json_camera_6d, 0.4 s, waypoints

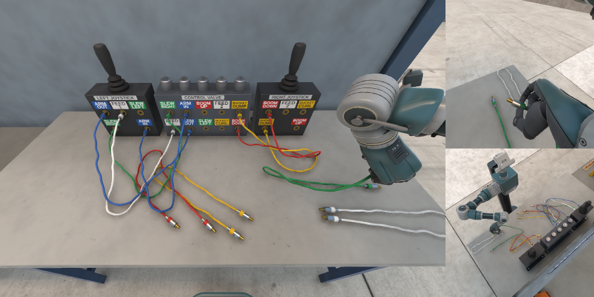R 375 45 422, 30 32 90, 60 67 -44, 1, tips 17 36 105, 18 59 107, 6 45 63, -10 43 56, -22 42 51. Base. Head 0 47. Camera 516, 0 -68 -73
{"arm": {"position": [0.375, 0.045, 0.422], "rotation": [0.738, -0.675, -0.012, 0.602, 0.666, -0.440], "gripper": 0.001, "thumb": [0.017, 0.036, 0.105], "index": [0.018, 0.059, 0.107], "middle": [0.006, 0.045, 0.063], "ring": [-0.010, 0.043, 0.056], "little": [-0.022, 0.042, 0.051]}, "base": [0.000, 0.000, 0.000], "head": [0.000, 0.821]}

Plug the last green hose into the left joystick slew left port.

{"arm": {"position": [0.290, -0.013, 0.373], "rotation": [0.600, -0.793, 0.105, 0.779, 0.549, -0.301], "gripper": 0.000, "thumb": [0.021, 0.060, 0.087], "index": [0.025, 0.033, 0.087], "middle": [0.006, 0.044, 0.063], "ring": [-0.011, 0.042, 0.056], "little": [-0.022, 0.042, 0.050]}, "base": [0.000, 0.000, 0.000], "head": [-0.001, 0.821]}
